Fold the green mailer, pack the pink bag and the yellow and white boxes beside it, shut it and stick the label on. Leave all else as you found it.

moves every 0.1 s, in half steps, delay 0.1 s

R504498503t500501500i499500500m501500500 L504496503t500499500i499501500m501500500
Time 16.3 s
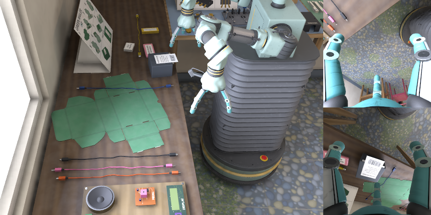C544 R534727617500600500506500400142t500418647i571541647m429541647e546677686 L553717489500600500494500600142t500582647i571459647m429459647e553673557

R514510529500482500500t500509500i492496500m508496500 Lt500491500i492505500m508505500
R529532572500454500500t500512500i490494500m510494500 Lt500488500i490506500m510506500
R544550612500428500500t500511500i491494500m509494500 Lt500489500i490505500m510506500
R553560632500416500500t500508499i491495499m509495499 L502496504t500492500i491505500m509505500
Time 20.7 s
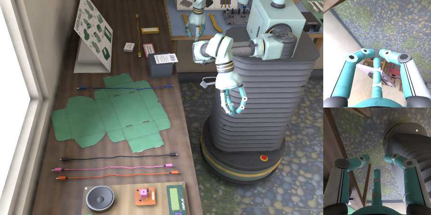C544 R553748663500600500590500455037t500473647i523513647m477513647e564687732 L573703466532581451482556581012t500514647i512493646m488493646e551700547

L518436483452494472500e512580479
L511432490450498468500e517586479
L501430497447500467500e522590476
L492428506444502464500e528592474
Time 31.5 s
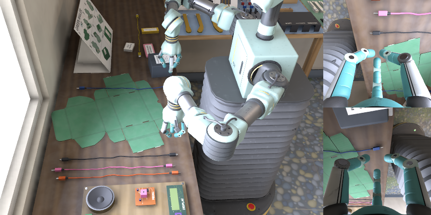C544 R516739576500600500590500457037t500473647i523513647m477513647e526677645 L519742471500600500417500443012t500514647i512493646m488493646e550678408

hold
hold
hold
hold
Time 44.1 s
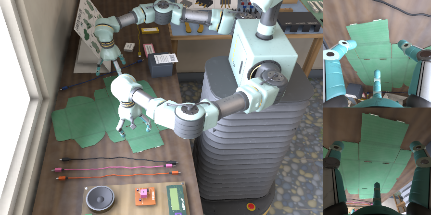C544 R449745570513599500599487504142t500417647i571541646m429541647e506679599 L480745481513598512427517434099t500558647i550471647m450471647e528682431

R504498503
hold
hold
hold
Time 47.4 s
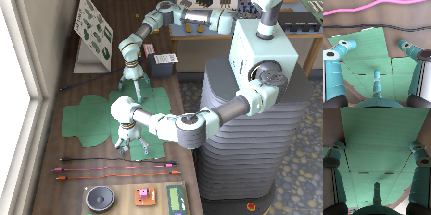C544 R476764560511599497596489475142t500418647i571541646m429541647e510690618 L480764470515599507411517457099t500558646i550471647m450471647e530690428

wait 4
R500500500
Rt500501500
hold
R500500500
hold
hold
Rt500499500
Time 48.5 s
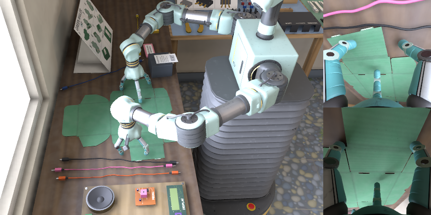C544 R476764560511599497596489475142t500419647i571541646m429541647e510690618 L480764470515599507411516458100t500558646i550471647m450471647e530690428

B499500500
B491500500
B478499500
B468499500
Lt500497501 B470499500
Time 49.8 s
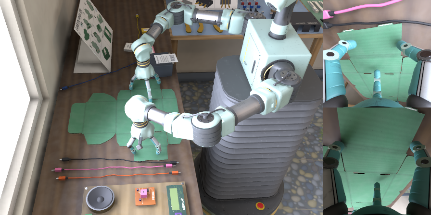C544 R489764561510599497596489475142t500416645i571541646m429541647e524690619 L493763471514599507411515457099t500557647i550471647m450471647e543690430

Lt500503500 B494500500
R505500502t500504502 B493500500
Rt500505503 B492500500
Rt500506503 Lt500497500 B491500501
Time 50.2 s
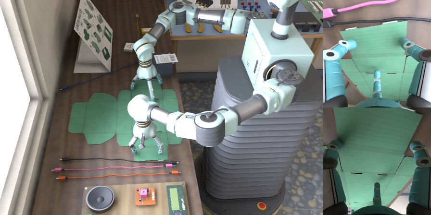C544 R492764561510599497596489476142t500414645i571541646m429541647e527690619 L495763472513599507410515458103t500564646i550471647m450471647e546690430

Rt500507503 Lt500495501 B491500501
Rt500507503 Lt500493501 B491499500
Rt500507503 Lt500492501 B491499500
Rt500507502 Lt500491501 B490500500
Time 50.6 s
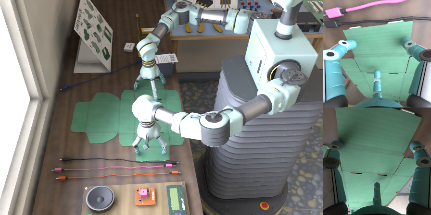C544 R496764562510599497596489475142t500416646i571541646m429541647e530690620 L499763471513599507411515458103t500564646i550471647m450471647e550690430

Rt500507502 Lt500491501 B489500500
Lt500491501 B489500500
Rt500507502 Lt500491500 B489500500
Lt500492500 B489500500
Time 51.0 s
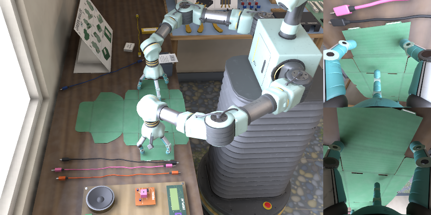C544 R500764562510599497596489475142t500418646i571541646m429541647e535690620 L504763472513599507411515457100t500559647i550471647m450471647e555690431

Rt500506502 Lt500493500 B489499500
Lt500494500 B489499500
B489499500
B489500500
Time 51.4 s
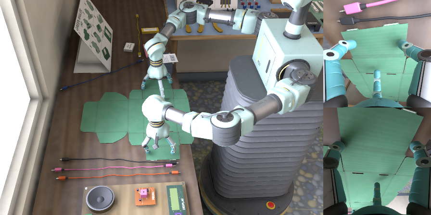C544 R505764563510599497596489475142t500418646i571541646m429541647e539690621 L508763472514599507411515457098t500556646i550471647m450471647e560690431

Lt500496501 B489500500
Lt500497501 B490500500
Rt500505503 B490500500
Lt500497501 B490500500
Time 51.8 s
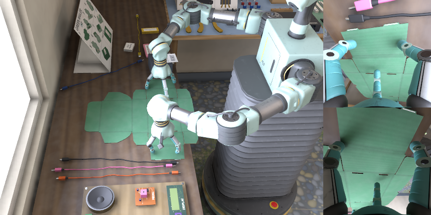C544 R509764563510599497596489475142t500419647i571541646m429541647e544690621 L513763473514599507411515457098t500557647i550471647m450471647e564690432

B491499500
B492499500
Rt500507502 B492500500
Lt500496500 B492500500
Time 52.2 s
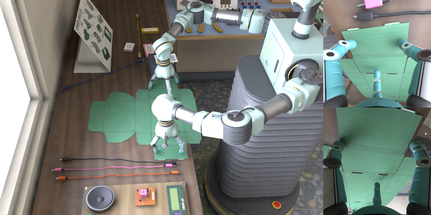C544 R513764564510599497596490475142t500417647i571541646m429541647e548690622 L517763473513599507411515457099t500558647i550471647m450471647e568690432

B493500500
B494500500
B495500500
Rt500506501 B496500500
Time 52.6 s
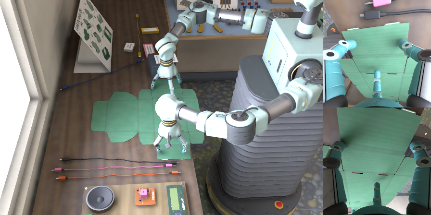C544 R516764564510599497596490475142t500419647i571541646m429541647e550690622 L520763473513599507411515457100t500558647i550471647m450471647e570690432

Rt500505501 B496500500
hold
B498500500
hold
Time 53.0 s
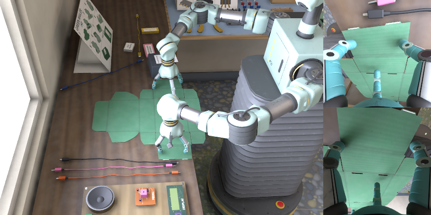C544 R517764564510599497596489475142t500419646i571541646m429541647e551690622 L521763474513599507411515457100t500559646i550471647m450471647e571690433

Lt500495501
hold
hold
R492484502500502500500 L493484499500500500500t500495500
R482472504t500504502 L481474498501502497500
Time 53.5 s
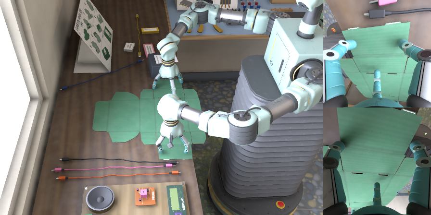C544 R517764564510599497596489475142t500419647i571541646m429541647e551690622 L521763474513599507411515457098t500557647i550471647m450471647e572690433

R472478506499504498500 L464476495501504497500
R470496507498504496500t500498500 L455492494503504496500t500502500
R480516505t500496499 L465512496501504497500t500504500
R495522498 L484524499
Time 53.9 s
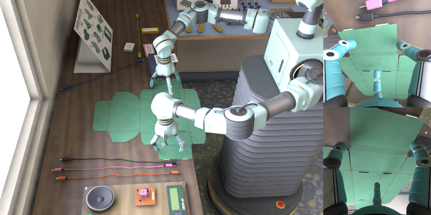C544 R512762565512599496595488473142t500420648i571541646m429541647e551689620 L514762473515599507410517459098t500556647i550471647m450471647e568689438

R509516491 L506520499
R520506486t500499499 L522510501500500500500
R527502487 L534504502
R528502489501498497500 L538504502
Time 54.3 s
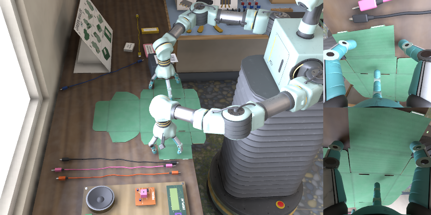C544 R514764563511599496596489473142t500416646i571541646m429541647e551690620 L516764473515599507410516460100t500559647i550471647m450471647e569690437

R526500494 L540504501501498497500
R528500498499496498500t500503501 L540504501501496497500
R529500500t500504502 L540504501t500497500
R527500501t500505502 L540504501501496497500t500496500
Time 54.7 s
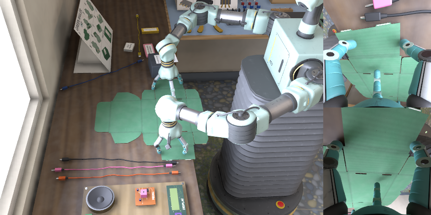C544 R518764563511599497596489474142t500415645i571541646m429541647e551690621 L521764473514599507410516459101t500560646i550471647m450471647e572690432

R525500502499498498500 L536504501
R522500501501498497500t500505502 L531502501
Rt500505502 L522502501501498497500t500496501
R509498500 L513500500
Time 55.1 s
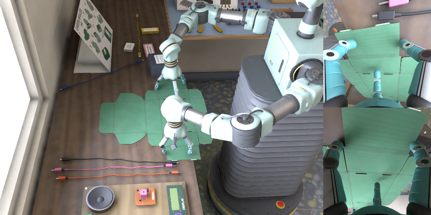C544 R521764562511599497596489475142t500417646i571541646m429541647e552690623 L526764473514599507411516458100t500559646i550471647m450471647e574690429

R500488504t500505502 L502490499
R493474510t500505502 L493476499
R490448511 L488450499
R490426511t500499500 L487426501t500501500
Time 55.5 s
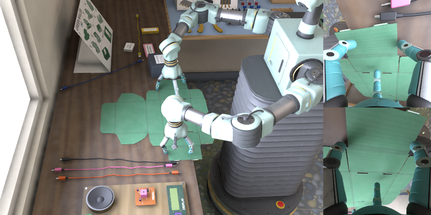C544 R520761563512599497596488475142t500421648i571541646m429541647e552688623 L525761472515599508411517457098t500556647i550471647m450471647e574688429

R493406508t500497499 L492406502t500502500
R494402507 L496402500
R497426504t500498499 L498426501
R499460503 L500460500
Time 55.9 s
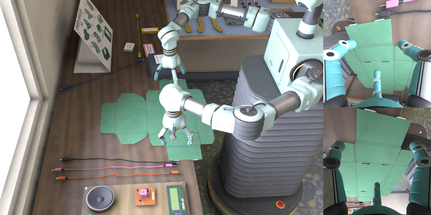C544 R519746565512599497596488475142t500418647i571541646m429541647e552679624 L523746472515599508411517457099t500557647i550471647m450471647e574680430

hold
hold
hold
L503496501
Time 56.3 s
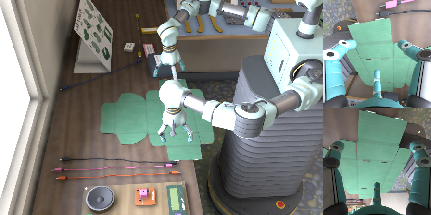C544 R518745565512599497596488475142t500418647i571541646m429541647e552678624 L523745472515599508411517457099t500557647i550471647m450471647e574679430

hold
hold
L504496503
R503498501
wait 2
R497506461500490504500 L530502508521496517500t500496500i497502500m503502500
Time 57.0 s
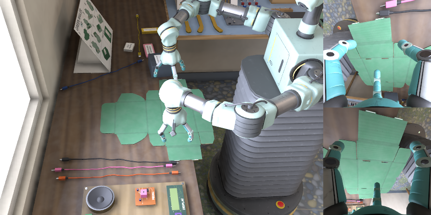C544 R518745565512599497596488475142t500418647i571541646m429541647e552678624 L523745473515599508411517457099t500557647i550471647m450471647e574679430

R491516420500480509500 L559504512542492533500t500488500i491506500m510506500
R488522384501472513500 L583506512559488545500i490506500m510506500
R486522372500470515500 L590504513566486551500i491505500m509505500
R486524372500470515500 L592506517568486550500t500496500i496502500
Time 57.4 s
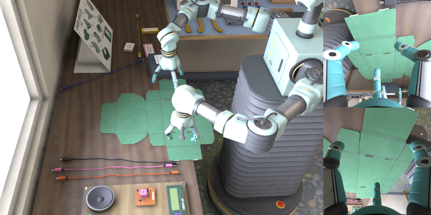C544 R516748552508600499599492486142t500418647i571541646m429541647e549679610 L531746475497595530410511457079t500547647i541476647m459476647e592690411

R485526377500472515500 L590506522568486550500t500498499i498501499
R484528381500472513500 L588506523568486550500t500494499i493504499m507504499
R485524388500472513500 L584504525565488549500t500498499i497501499m502501499
R491516420500480509500 L571504520553488542500i500500501m499500500
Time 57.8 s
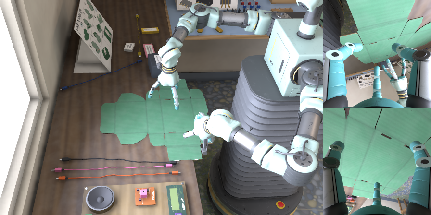C544 R513752531500600500600500503142t500418647i571541646m429541647e547683590 L545747479469572562412503453067t500542646i536479646m465480646e622699398

R496508458 L554504517541490532500t500501500i502499500
L541504516531494523500
L534504517526496519500
L534504515525496519500
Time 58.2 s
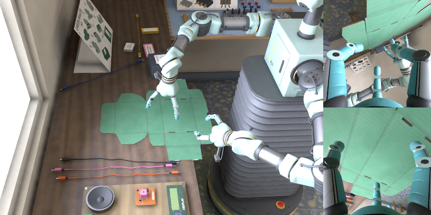C544 R512754523497600500599503510142t500418647i571541646m429541647e547684584 L554747482454548575414499449069t500542646i537479646m463479647e634700395

R503496501 L533512520522494518500
L532522531521494517500
L532530545518494516500
L533536553518496514500e529596524
